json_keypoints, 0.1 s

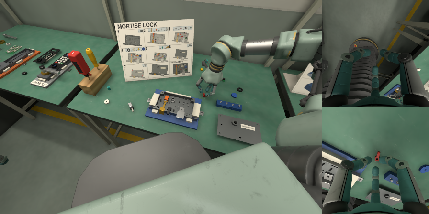R 452 -381 41, 0 0 -100, -51 -86 0, 21, tips 0 -19 147, 16 9 147, -16 10 146. L 301 426 170, 0 0 -100, 94 33 0, 41, tips 0 21 147, 18 -11 147, -37 -22 146. Base. Camera 93 -21 540, 54 -17 -82, -29 -96 0
{"right": {"points": [452.5, -381.6, 160.7, 462.7, -363.5, 40.8, 441.5, -398.8, 40.7], "thumb": [0.0, -18.6, 146.6], "index": [16.2, 9.2, 146.8], "middle": [-15.9, 9.6, 146.4]}, "left": {"points": [301.2, 426.0, 289.9, 329.5, 436.0, 169.8, 272.2, 416.0, 170.0], "thumb": [0.0, 20.6, 146.6], "index": [18.4, -10.8, 146.9], "middle": [-37.0, -21.9, 146.4]}, "base": [0.0, 0.0, 0.000]}

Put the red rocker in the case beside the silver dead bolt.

{"right": {"points": [452.4, -383.4, 153.4, 462.9, -365.7, 33.4, 441.7, -401.2, 33.5], "thumb": [0.0, -19.1, 146.6], "index": [16.0, 9.1, 146.1], "middle": [-16.0, 9.7, 146.3]}, "left": {"points": [301.2, 426.3, 289.8, 329.4, 436.2, 169.7, 272.3, 416.3, 169.9], "thumb": [0.0, 20.5, 146.6], "index": [19.1, -10.8, 147.2], "middle": [-37.1, -22.0, 146.3]}}
